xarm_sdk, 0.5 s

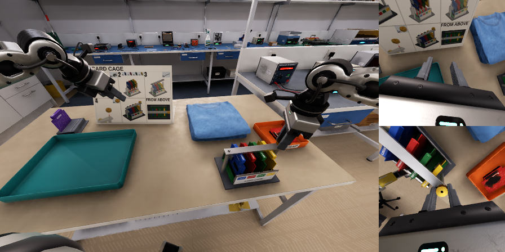R 467 -188 142, 0 0 -100, 99 -16 0, 27. L 462 398 224, 58 -5 -81, -8 -100 0, 44. Base. Head 16 40. Camera 122 23 442, 74 20 -64, 27 -96 0
right.set_servo_cartesian([467.3, -188.2, 141.8, -179.9, -0.3, 80.9])
right.set_gripper_position(207)
left.set_servo_cartesian([462.2, 398.4, 224.2, 179.7, -35.9, -4.6])
left.set_gripper_position(341)
base.move(0.0, 0.0, 0.0)
head.move(15.5, 40.1)

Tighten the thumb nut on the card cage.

right.set_servo_cartesian([466.9, -189.4, 141.8, -179.7, 0.2, 18.3])
right.set_gripper_position(2)
left.set_servo_cartesian([462.4, 397.8, 224.4, 179.7, -36.0, -4.7])
base.move(-0.1, 0.0, 0.0)
